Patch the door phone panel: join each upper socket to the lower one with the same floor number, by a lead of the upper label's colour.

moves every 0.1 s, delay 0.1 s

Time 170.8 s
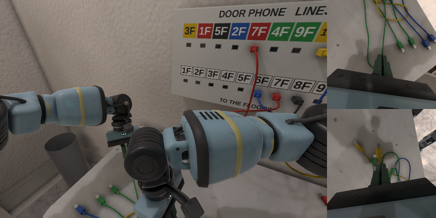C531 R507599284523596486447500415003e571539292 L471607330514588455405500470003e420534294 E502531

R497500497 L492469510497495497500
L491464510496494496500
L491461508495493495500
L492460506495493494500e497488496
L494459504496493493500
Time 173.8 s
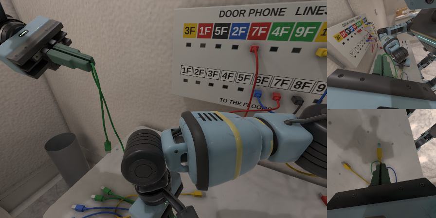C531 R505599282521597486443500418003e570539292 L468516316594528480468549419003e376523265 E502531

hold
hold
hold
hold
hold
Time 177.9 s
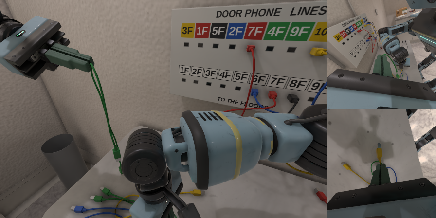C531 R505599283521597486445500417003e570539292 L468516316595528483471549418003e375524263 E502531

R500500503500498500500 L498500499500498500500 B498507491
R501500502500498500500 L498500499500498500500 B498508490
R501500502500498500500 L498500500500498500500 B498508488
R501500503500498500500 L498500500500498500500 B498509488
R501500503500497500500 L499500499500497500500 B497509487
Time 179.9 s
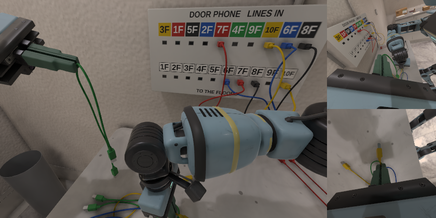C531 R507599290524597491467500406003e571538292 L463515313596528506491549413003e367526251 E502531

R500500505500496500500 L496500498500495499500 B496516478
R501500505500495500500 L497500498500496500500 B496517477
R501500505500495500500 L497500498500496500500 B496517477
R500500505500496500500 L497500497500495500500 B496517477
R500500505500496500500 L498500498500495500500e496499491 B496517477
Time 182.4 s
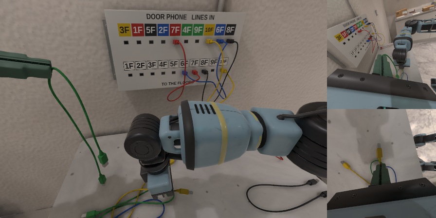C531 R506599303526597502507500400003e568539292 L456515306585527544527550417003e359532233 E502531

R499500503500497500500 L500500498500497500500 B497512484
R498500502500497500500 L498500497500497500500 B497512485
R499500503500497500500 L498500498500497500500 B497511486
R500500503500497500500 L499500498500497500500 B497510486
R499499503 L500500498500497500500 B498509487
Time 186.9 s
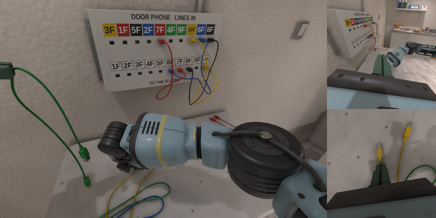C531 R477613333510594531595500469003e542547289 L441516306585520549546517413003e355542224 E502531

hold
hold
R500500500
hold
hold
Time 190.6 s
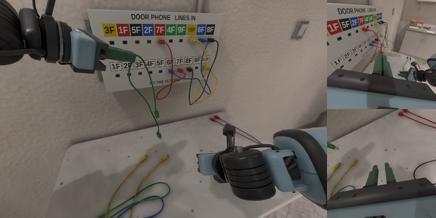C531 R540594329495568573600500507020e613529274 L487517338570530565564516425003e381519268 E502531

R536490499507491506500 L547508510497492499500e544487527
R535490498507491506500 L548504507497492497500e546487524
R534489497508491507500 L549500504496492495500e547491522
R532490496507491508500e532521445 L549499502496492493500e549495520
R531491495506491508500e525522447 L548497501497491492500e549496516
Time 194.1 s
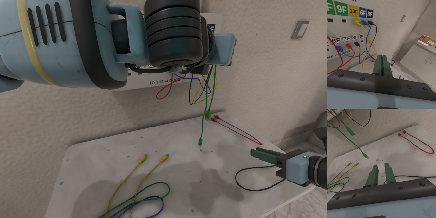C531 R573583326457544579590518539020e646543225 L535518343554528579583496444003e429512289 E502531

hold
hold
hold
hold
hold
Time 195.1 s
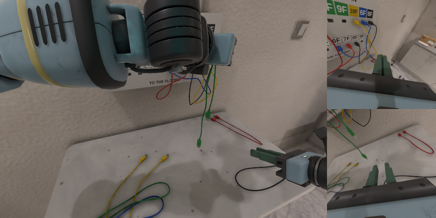C531 R573583326457544579590518539020e646543225 L535518343554528579583496444003e429512289 E502531

L500502500
L500510500500500501500
L500520500500499502500
L500529498499499502500
L501535496498499503500e502511505
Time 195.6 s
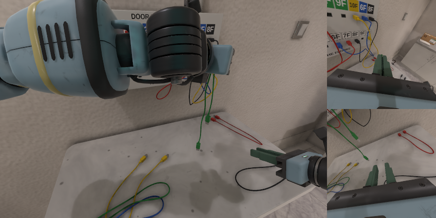C531 R573583326457544579590518539020e646543225 L535523342553529580583497445003e429514290 E502531

Re500503499 L502537493498498503500e504509504
L503536488497499503500
L503535484496499504500
L504532481496499504500
L505531478495500504500e510504502
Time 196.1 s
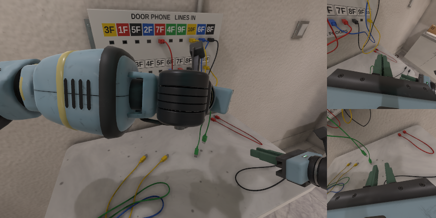C531 R573583326457544579590518539020e646544225 L536543336550536579585500447003e431520292 E502531

L505530475494500504500
L505528473493500504500
L504528472493500504500
L503527472493500505500
L502528472492500505500e511503501
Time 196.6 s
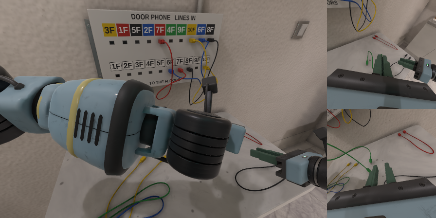C531 R573583326457544579590518539020e646544225 L539559322547549574585500447003e436523294 E502531

L501528473492501505500e510504501
L500528473492501505500e510505501
L499529473492501505500e511507501
L499529473491500505500e512508501
L498529473491500506500
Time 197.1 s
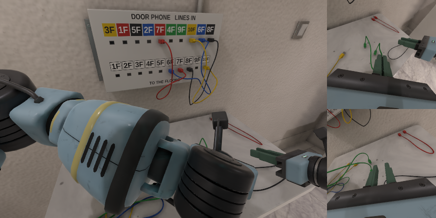C531 R573583326457544579590518539020e646544225 L539574307542563565584500446003e442526294 E502531

L497530474491501506500
L495532477491501506500
L494534479490502506500
L493533482491502506500e503514502
L491535484491501506500e501513502
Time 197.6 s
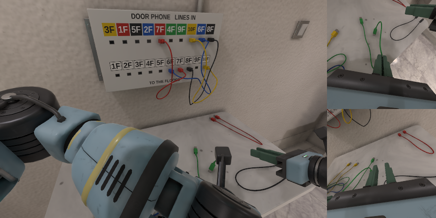C531 R573583326457544579590518539020e646544224 L536589295536577554583500445003e447533295 E502531

L491536487491501506500e500515502
L492535490492501505500e499518502
L494531493494501504500e501517501
L496524495496501503500e500513501
L497517497e502509500
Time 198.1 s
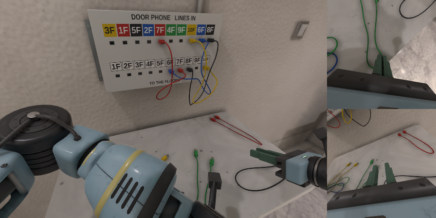C531 R573584326457544579590518539020e646544225 L532608288529587541582500443003e447542296 E502531

L498512498499500501500
L499507499
hold
hold
hold
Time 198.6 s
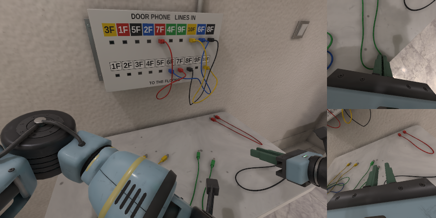C531 R573583326457544579590518539020e646544225 L531614287527588539582500442003e448545296 E502531

L500499500500500500519
hold
L500500500
hold
hold
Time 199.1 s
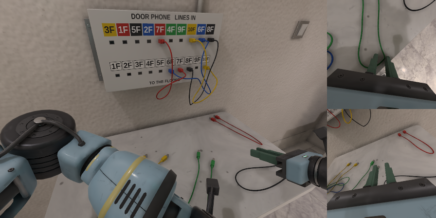C531 R573583326457544579590518539020e646544225 L531614287527588539582500442022e448545296 E502531

hold
R504500501500504500508 L500488501500500500507
R509501502499508500500 L500477502501498500500
R512501502499512499500 L501471506504495499500
R514501503499515498500 L502473511506491499500
R513502503498516499500 L501482516508489498500e510486497
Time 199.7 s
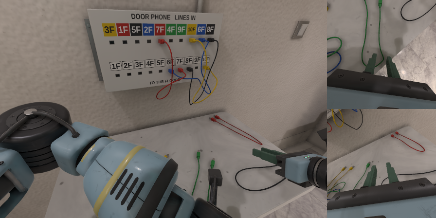C531 R577584326469545584595517526028e646545225 L531604289526586543585502447029e448541296 E502531

R511503503498516499500 L501492519509488498500
R508503502498516499500 L499495526510489497500
R505503501498516499500 L498494532511491495500
R501504501498516499500 L496491539512494493500
R499504500498516499500 L495490543512497493500e484498502
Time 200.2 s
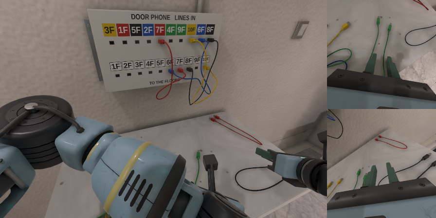C531 R582585328496549587599516495028e644544232 L531599303521575563594503465029e450537296 E502531

R498504498498516499500 L498490545513497493500e489498501
R498504496497516498500 L503490545513496494500e498500500
R497504495496516498500 L507497543512495496500e506507500
R497505495496516498500 L509506540511495497500e512514500
R497504495496513498500 L508514531507496498500e512516500
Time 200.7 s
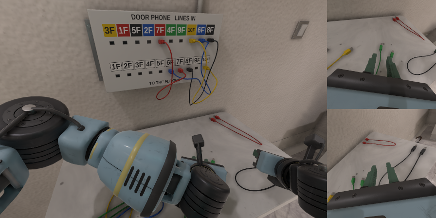C531 R580588326523553581593513465028e637541248 L532596327522556580596501473029e447538296 E502531

R498502495497510498500 L506517520503498500500e510512499
R498501495498507499500 L504515512
R499502497498504499500 L502510506
R500502499 L500506502
R500500500500501500500
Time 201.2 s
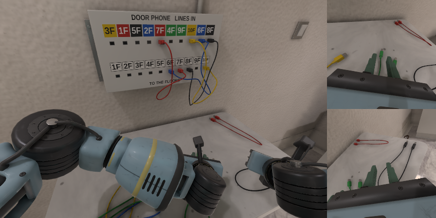C531 R580589324536556575587509452028e631541258 L535603336521552583597501475029e452545296 E502531

L500500500
hold
L500501502
L503504509501501499500
L505509516
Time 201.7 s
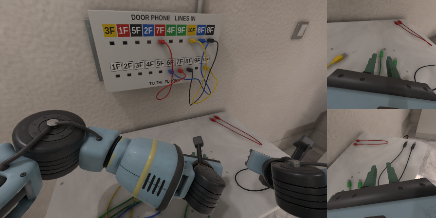C531 R580589324536556575587509451028e631541258 L535603337521552583597501475029e452545296 E502531

L507517521501501499500
L508523523501502499500
L506522517
L502518509e506511498
L501512503e504506499
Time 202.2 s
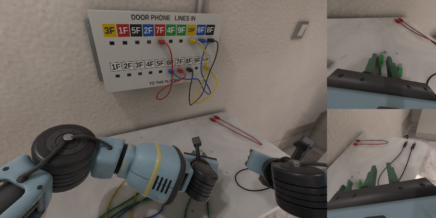C531 R580589324536556575587509451028e631541258 L538613347523550583596500473029e455553295 E502531

L501507501e502504500
Le501502500
L500504500500500500500
hold
hold
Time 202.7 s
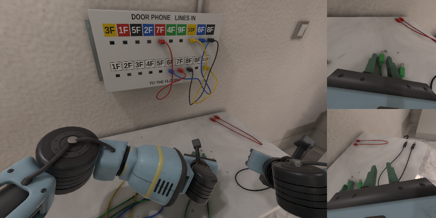C531 R580589324536556575587509451028e631540258 L539615347523549584596500473029e456554295 E502531

L500503500499500500471
hold
hold
hold
hold
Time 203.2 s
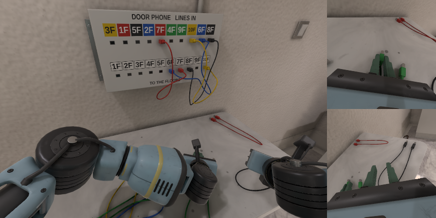C531 R580589324536556575587509451028e631540258 L538615347523549584596501474012e456554295 E502531

hold
R498503501501498500500 L500491498498502499500
R495507501503495500500 L497479497497503498500
R491511501505493500500 L488468495495505496500
R487513501505491500500 L480465491493506494500e460471505
R480512503503491499500 L474465489494502494500e461470502
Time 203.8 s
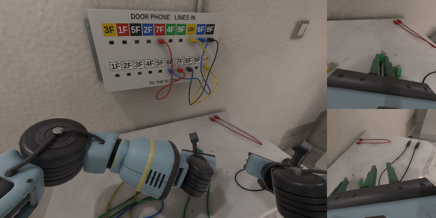C531 R577592324531553579590511457028e631543258 L536607346528552581595496469012e449548296 E502531

R474512504501492497500 L472466488495497496500
R470510504499495495500 L472466489496491498500
R470508502498498495500e473500530 L472466491497487499500
R470506501498500497500 L476467494497485499500e492478497
R470507500498503498500 L481469497496485498500e499479496
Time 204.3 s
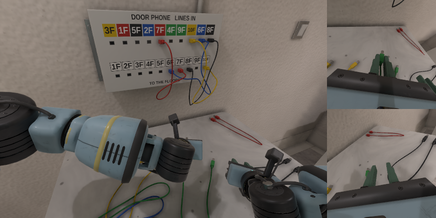C531 R564598326525550583595506468028e622545268 L521588340525557578597487478012e433535296 E502531

R470508499498505499500 L487473499496484498500
R471509498499505500500 L489476501497484498500
R476507498500505501500 L492480501498487498500
R481505499500504501500 L494485501498490498500
R487504499500503501500 L496489501499493499500
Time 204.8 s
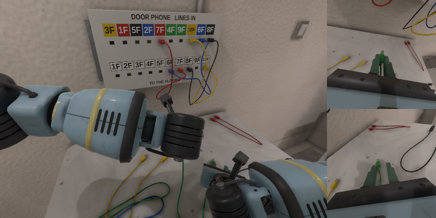C531 R548602325532552580592504461028e604550282 L514574340505561579598483507012e434527295 E502531

R492502499 L499493501499496499500
R496501500 L500497501500498500500
hold
hold
hold
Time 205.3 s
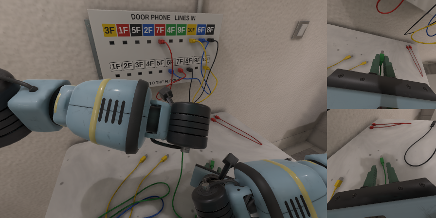C531 R544603325533552579591505459028e599552284 L513571340500562579597482514012e436525294 E502531

hold
R504503509500499499500
R508507518500498498500
R511514524500498497500
R511520525500498497500
R507521518500498498500
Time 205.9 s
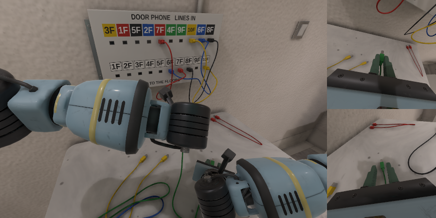C531 R548607333533551579592502461028e601552283 L513571340500562579597482514012e436525294 E502531

R504517509500498499500
R502511503
R501507501e497501501
R500504500
hold
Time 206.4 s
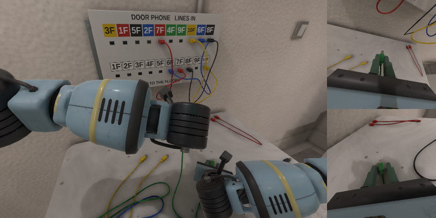C531 R549613337532550580593500462028e601555283 L513571340500562579597482514012e436525295 E502531

hold
R500503500499500500472
hold
R500502500
L500500500
hold
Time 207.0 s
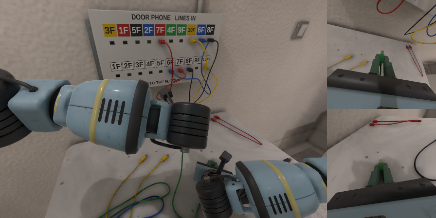C531 R549613337532550581593500463012e601555283 L513571340500562579597482514012e436525294 E502531

hold
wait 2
R499491502500500503500 L501492497501501496500
R495481505501499507500 L501483494501502493500
R490476507503497512500 L501474491502503490500e483490496
R488478509505496516500 L501470490502504488500e480489495
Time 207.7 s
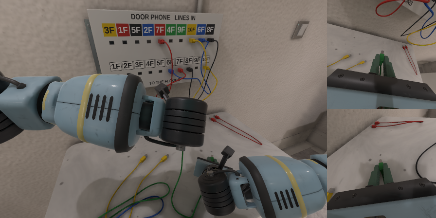C531 R547608339527551582593508464012e603553282 L513566338506561579596475512012e433524294 E502531

R487481510505495518500 L501468489502504487500
R486483511505495518500 L501468489502504487500
R487486511504496518500 L501468489502504487500
R487487511503496518500 L501468489502504487500
R487488510503496518500 L501468489501504487500e483494494
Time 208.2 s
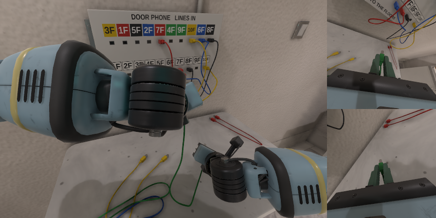C531 R540599344503549587587541473012e610552278 L513548332526554580587452504012e423521291 E502531

R488489510503496517500 L501469489501504488500
R489491509503496515500 L501474491501504490500
R492494507502497512500 L501481494500503492500
R495496504 L501489497500502495500
R498499501500500502500
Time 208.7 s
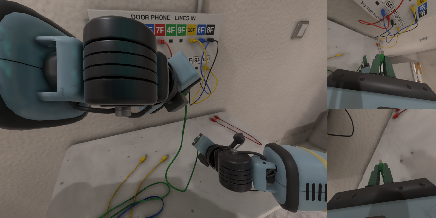C531 R535594349485544589574564481012e614555275 L514534328541546579577436498012e415519289 E502531

Re500497501
hold
hold
hold
B500499501
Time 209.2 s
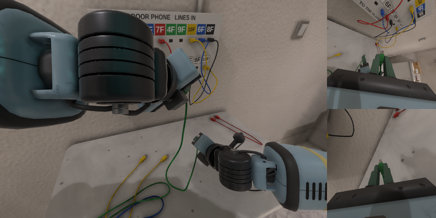C531 R534593349485544589574565481012e614554275 L514534327542546579576435497012e414519289 E502531

B500496503
B500492505
B500489506
B501486508
B501483511
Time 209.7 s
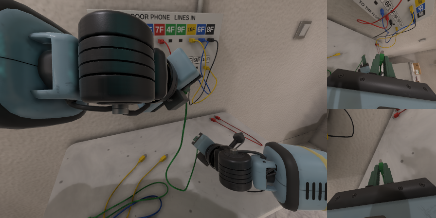C531 R534593349485544589574564481012e613554275 L514534328542546579576435497012e414519289 E502531

B501479513
R501500500 B501476515
B501474516
B501472518
B502470519
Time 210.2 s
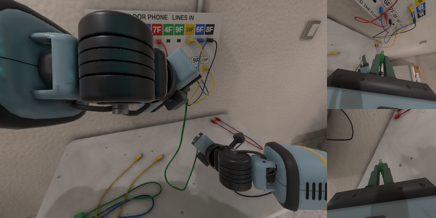C531 R534593349485544589574564481012e613554274 L514534328542546579576435497012e414519289 E502531

L500500500 B502468520
B502466522
B501464523
B501463523
B502462523
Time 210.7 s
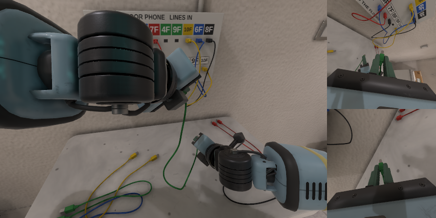C531 R534593349485544589574564481012e613554274 L514534328542546579576435497012e413519290 E502531

B502462524
B502461524
B502461525
B502462524
B502462524
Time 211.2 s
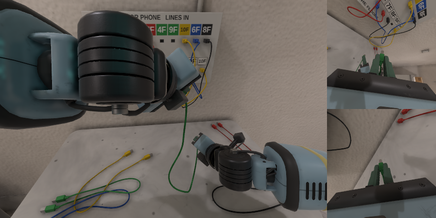C531 R534593349485544589574564481012e613554274 L514534328542546579576435497012e413519290 E502531

B502463523
B502465523
B502466521
B502468520
B501470519
